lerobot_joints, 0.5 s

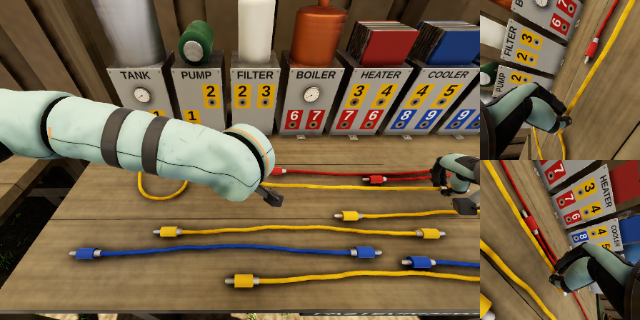R joints 61 112 -47 130 77 -72 73, 503 -417 51, 4 -34 -94, 100 -2 5, 7, tips 13 31 103, 18 50 104, 4 53 105. L joints 115 41 -84 115 101 -122 127, 529 40 51, 8 34 -94, -99 10 -5, 7, tips 13 -28 104, 16 -46 106, 4 -50 105. Torso joints 112. Base. Head 0 27. Camera 252 -2 390, 70 0 -71, 0 -100 0
{"right_j1.pos": 61.0, "right_j2.pos": 111.8, "right_j3.pos": -46.9, "right_j4.pos": 129.8, "right_j5.pos": 77.0, "right_j6.pos": -71.6, "right_j7.pos": 72.8, "right_grip.pos": 9, "right_thumb_x.pos": 13.3, "right_thumb_y.pos": 31.3, "right_thumb_z.pos": 103.2, "right_index_x.pos": 17.6, "right_index_y.pos": 49.6, "right_index_z.pos": 104.5, "right_middle_x.pos": 3.6, "right_middle_y.pos": 52.7, "right_middle_z.pos": 105.3, "left_j1.pos": 115.4, "left_j2.pos": 41.5, "left_j3.pos": -83.6, "left_j4.pos": 114.7, "left_j5.pos": 100.6, "left_j6.pos": -121.9, "left_j7.pos": 127.3, "left_grip.pos": 9, "left_thumb_x.pos": 13.0, "left_thumb_y.pos": -28.2, "left_thumb_z.pos": 104.1, "left_index_x.pos": 16.3, "left_index_y.pos": -45.9, "left_index_z.pos": 105.6, "left_middle_x.pos": 3.7, "left_middle_y.pos": -49.8, "left_middle_z.pos": 105.1, "t1.pos": 111.6, "forward.pos": 0.0, "left.pos": 0.0, "turn_left.pos": 0.0, "pan.pos": 0.0, "tilt.pos": 27.1}

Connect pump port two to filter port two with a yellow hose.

{"right_j1.pos": 67.9, "right_j2.pos": 113.3, "right_j3.pos": -40.0, "right_j4.pos": 125.1, "right_j5.pos": 99.9, "right_j6.pos": -59.7, "right_j7.pos": 30.2, "right_grip.pos": 0, "right_thumb_x.pos": 14.5, "right_thumb_y.pos": 46.9, "right_thumb_z.pos": 97.6, "right_index_x.pos": 17.1, "right_index_y.pos": 38.4, "right_index_z.pos": 100.9, "right_middle_x.pos": 3.4, "right_middle_y.pos": 44.4, "right_middle_z.pos": 102.3, "left_j1.pos": 109.0, "left_j2.pos": 54.3, "left_j3.pos": -65.1, "left_j4.pos": 120.7, "left_j5.pos": 95.1, "left_j6.pos": -107.9, "left_j7.pos": 86.7, "left_grip.pos": 0, "left_thumb_x.pos": 14.3, "left_thumb_y.pos": -46.8, "left_thumb_z.pos": 97.3, "left_index_x.pos": 16.6, "left_index_y.pos": -31.6, "left_index_z.pos": 99.6, "left_middle_x.pos": 3.5, "left_middle_y.pos": -42.8, "left_middle_z.pos": 102.1, "t1.pos": 112.0, "forward.pos": 0.1, "left.pos": 0.1, "turn_left.pos": 0.0, "pan.pos": 0.1, "tilt.pos": 27.2}
